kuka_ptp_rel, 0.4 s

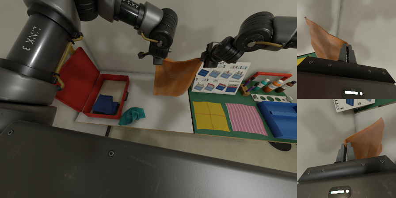R joints 106 34 -107 107 -59 -31 63, 666 -210 1252, 71 7 -70, -69 -6 -72, 6. L joints 114 1 -116 98 -70 -25 102, 642 47 1251, 72 6 -70, 69 7 72, 4. Torso joints 938. Base. Head 10 58. Camera 117 10 1619, 52 9 -85, 17 -98 0

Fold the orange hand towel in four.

R: PTP_REL {A1 0.10, A2 0.73, A3 0.02, A4 0.71, A5 -0.27, A6 -0.31, A7 0.39}
R: GRIP(7.6)
L: PTP_REL {A1 0.09, A2 -0.72, A3 0.27, A4 -0.67, A5 -0.26, A6 0.35, A7 -0.08}
L: GRIP(2.3)
